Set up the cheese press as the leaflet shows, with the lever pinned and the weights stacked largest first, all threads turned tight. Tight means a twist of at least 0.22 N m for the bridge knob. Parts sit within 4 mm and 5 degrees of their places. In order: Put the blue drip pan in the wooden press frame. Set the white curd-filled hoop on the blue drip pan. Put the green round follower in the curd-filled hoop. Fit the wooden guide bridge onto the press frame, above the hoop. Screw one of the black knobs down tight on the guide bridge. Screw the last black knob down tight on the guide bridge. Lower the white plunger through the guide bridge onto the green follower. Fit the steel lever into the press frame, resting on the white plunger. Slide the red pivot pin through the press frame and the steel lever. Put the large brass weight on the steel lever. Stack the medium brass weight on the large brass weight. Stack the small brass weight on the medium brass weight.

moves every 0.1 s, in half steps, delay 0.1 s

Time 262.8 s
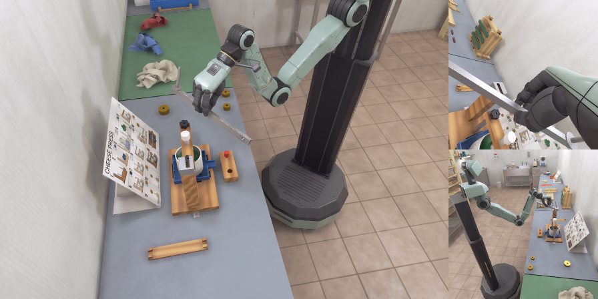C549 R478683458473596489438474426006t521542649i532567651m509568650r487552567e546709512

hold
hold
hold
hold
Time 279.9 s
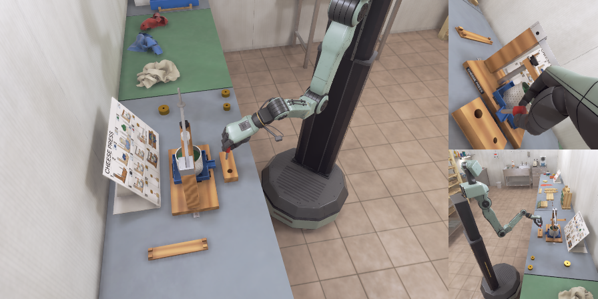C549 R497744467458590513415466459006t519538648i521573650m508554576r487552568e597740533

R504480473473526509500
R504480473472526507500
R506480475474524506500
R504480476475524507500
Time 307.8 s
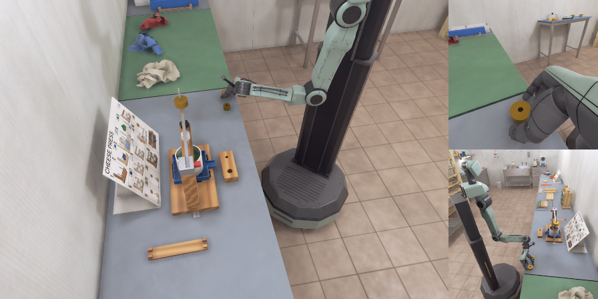C549 R494776597444577530548500588040t520516649i519597650m508553590r487548580e600742550

R500502500
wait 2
Rt500502500i500498500
Rt500505500i500495500
hold
Rt500504500i500495500
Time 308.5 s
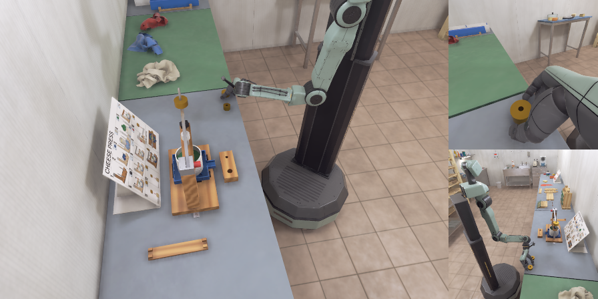C549 R494777597444578530548500588035t520519649i519593650m508553590r487548580e600742550

Rt500504500i500496500
Ri500495500
Rt500504500i500496500
Rt500504500i500496500
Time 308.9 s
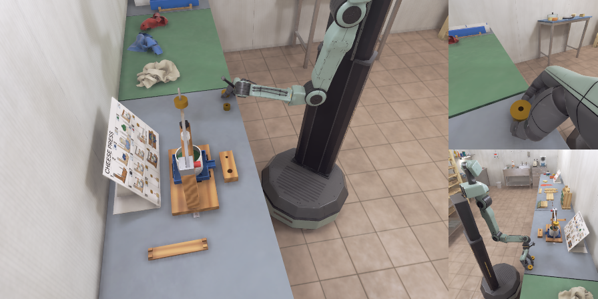C549 R494777597445578530548500588028t519524649i520588650m508553590r487548580e600742550

Rt500504500i500501500
Rt500504499i500496499m500500499
Rt501514497i502485497m500500497r500500497
Rt502523494i503475494m500499496r500500496
R500496500t502525494i504474494m500500496
R500486500t502526493i504474493m500500496r500500496
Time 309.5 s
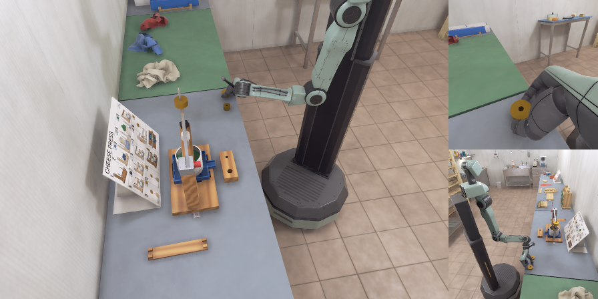C549 R494777597445578530548500588023t519526648i520586649m508552586r487548576e600742550

R500472500m500500496
R500464500m500500496r500500497
R500462500m500500496r500501497
R500476500
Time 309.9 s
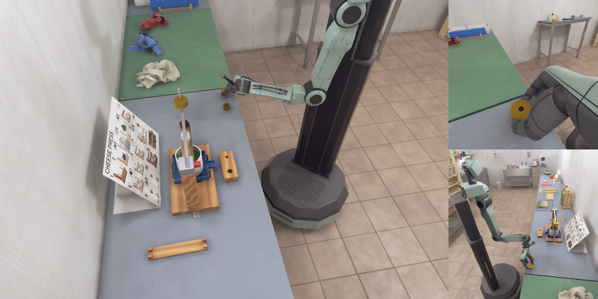C549 R494771597445578530548500588023t519527648i520586650m508552581r487548573e599742550

Rm500500496r500501497
hold
Rm500501498r500501497
R500496497
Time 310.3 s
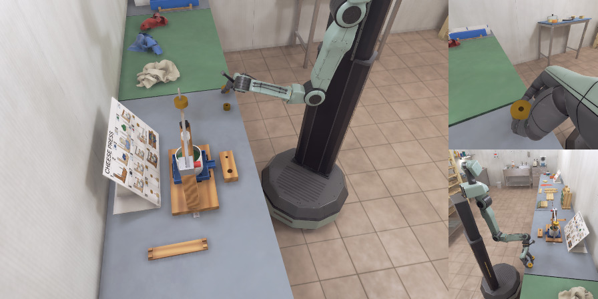C549 R494769597445578530548500588023t519527648i520586650m508553577r487550569e599742550

R496484488500494500500
R490468475500488500500m500501499r500501499
R482448455500482500500
R472430440500478500500
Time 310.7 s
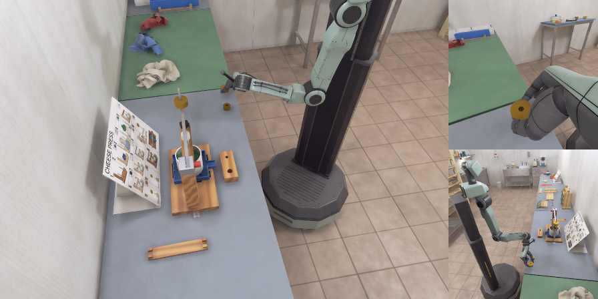C549 R492763591442578525541500591024t519527648i520586649m508554576r486551567e599742549

R469422433500476500500
R468422431500474500500
R468422431500474500500
R468420431498474501500
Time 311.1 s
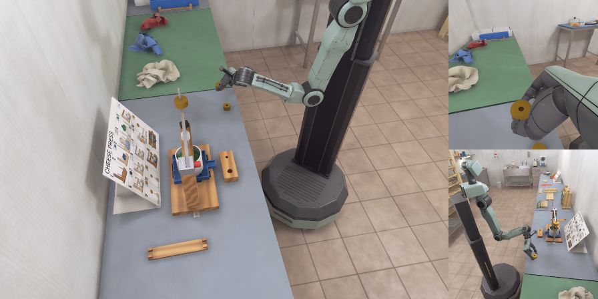C549 R485748578439578516525500597024t519527648i520586649m508554575r486551567e593741547

R468420431498474501500
R466422432500474500500
R466422432500474500500
R466422432498474501500
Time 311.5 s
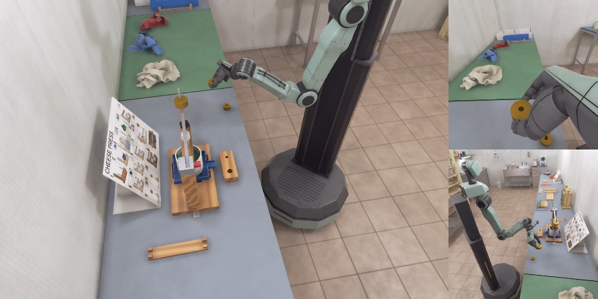C549 R478731562437578504506500600024t519527648i520586649m508554575r486551567e582738543

R468422431498474501500
R468424431498472501500
R466424430500472500500
R466424430500474500500
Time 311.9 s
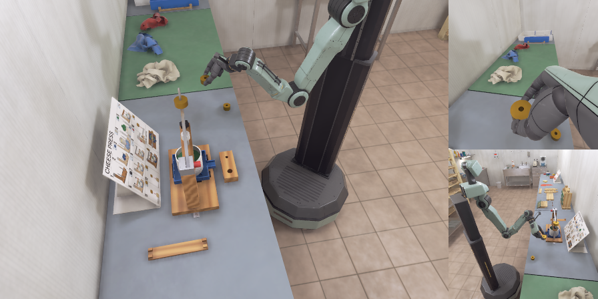C549 R471714546438578491486500599024t519527648i520586649m508554575r486551567e570733537

R466424430498474501500
R465426428498472501500
R464426426498472501500
R464428426498474501500
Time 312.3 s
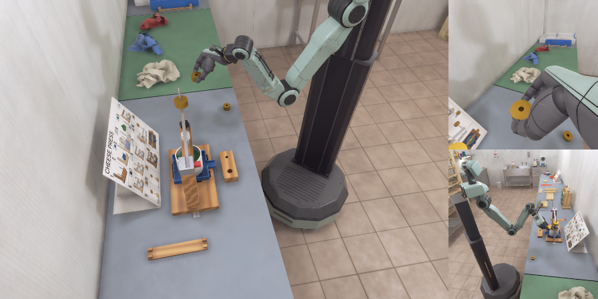C549 R463698529441578478466501594024t519527648i520586649m508554575r486551567e556724530

R462432425500474500500
R463438422500474500500
R461450416498472501500
R462470421498472501500
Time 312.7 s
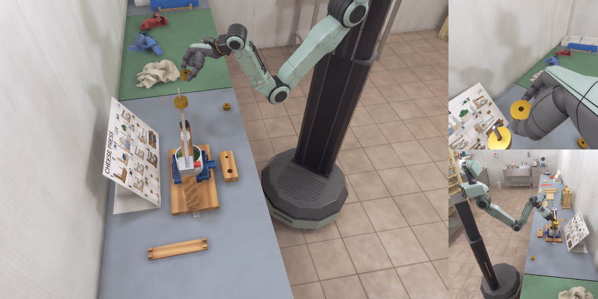C549 R454684512447578467448501585024t519527648i520586649m508554575r486551567e545713522

R473504447500478503500
R488530476500488503500
R499526496498494501500
R501508502
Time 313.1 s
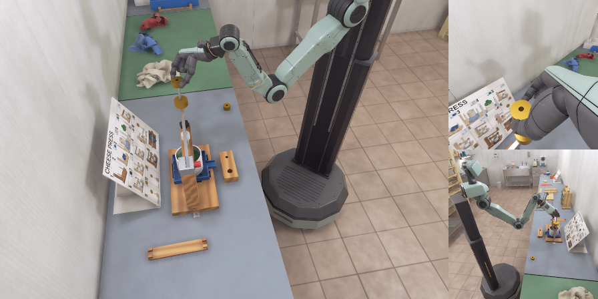C549 R450686501452578460437500578024t519527648i520586649m508554575r486551567e546714522

R503500503498500501500
hold
hold
R500502503
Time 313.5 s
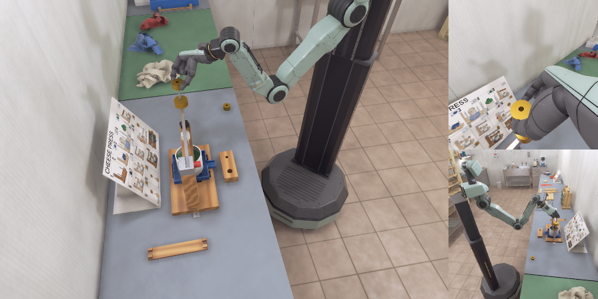C549 R450686501451577459436501577024t519527648i520586649m508554575r486551567e546714522

R502506506497500500500
R504508505
R501510502
R500510500
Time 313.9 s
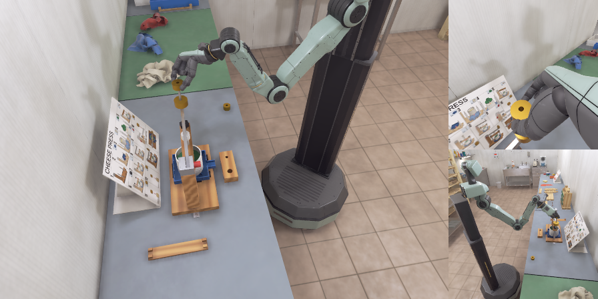C549 R450688502451577458436502577024t519527648i520586649m508554575r486551567e547715524

R502510499
R503508500
R501504502
hold
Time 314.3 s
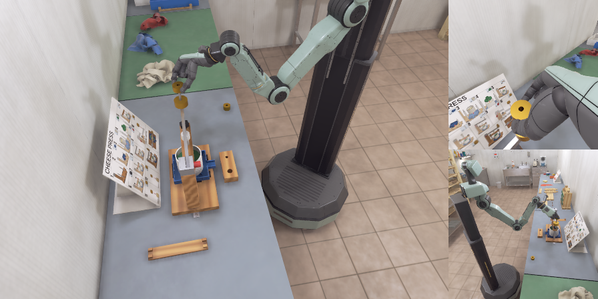C549 R450691502452577458436502577024t519527648i520586649m508554575r486551567e549717524

hold
hold
R502514499
R502530499
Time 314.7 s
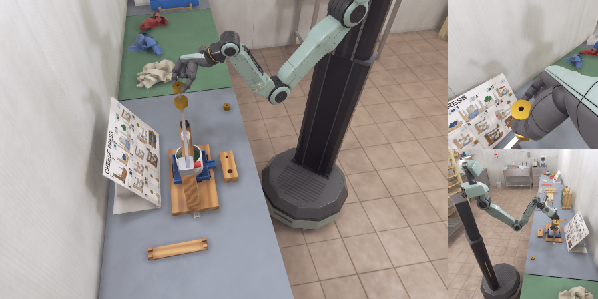C549 R450692502452577458436502577024t519527648i520586649m508554575r486551567e549717524

R502546499
R502548499
R502540499
R503522500t504526493
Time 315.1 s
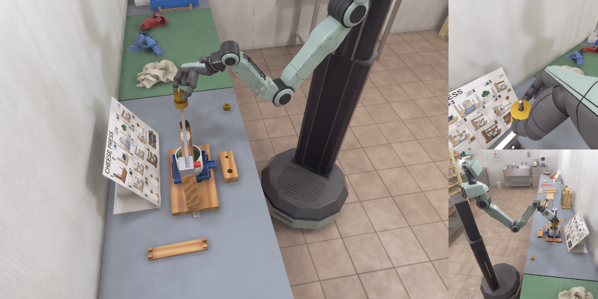C549 R450702501452577458436502577024t519527648i520586649m508554575r486551567e555722526

R503510500
hold
hold
hold
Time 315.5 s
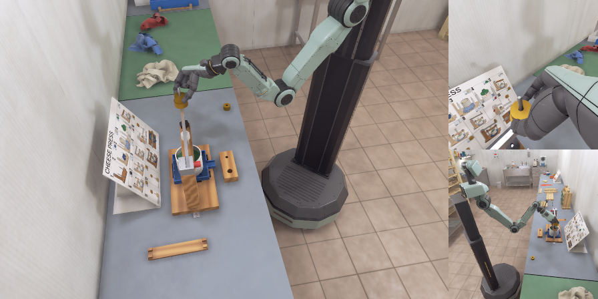C549 R450703501451577459436501577024t520527648i520586649m508554575r486551567e556723527

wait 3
Rt501516497i502484497
Rt500503500i500497500
Rt500499500i500501500
hold
hold
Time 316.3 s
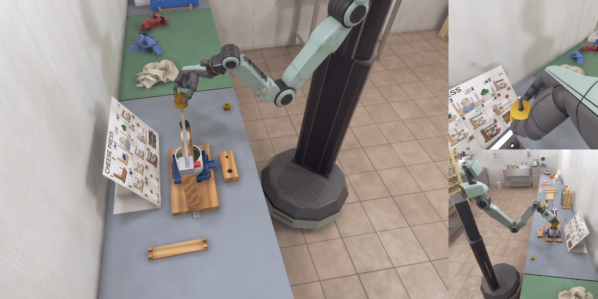C549 R450703501452577458436502577027t520524649i520588650m508554575r486551567e555723527

R500502500t500499500i500501500
Rt500496500i500504500
Rt500491500i500508500m500499506r500498505
Rt500493500m500499507r500497507
Ri500503500m500500507r500498509
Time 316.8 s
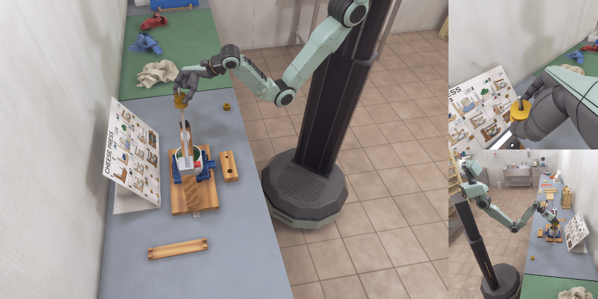C549 R450703501452577458436502577036t520518649i520594650m508553579r487550570e556723527

Rt499500500m500500507r500499507
Rm500499506r500500505
R505498503m500499505
R516498513
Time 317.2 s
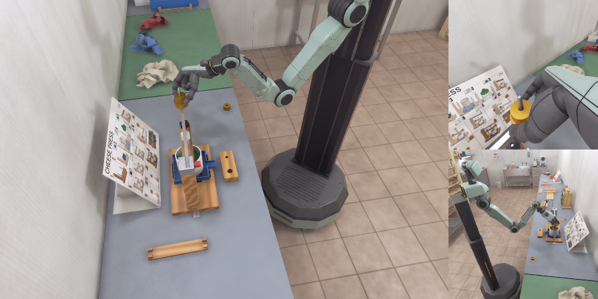C549 R450703501452577458436502577038t519517649i520595650m508552588r487548579e556723527

R526500523
R531500526
R526500523
R514500511
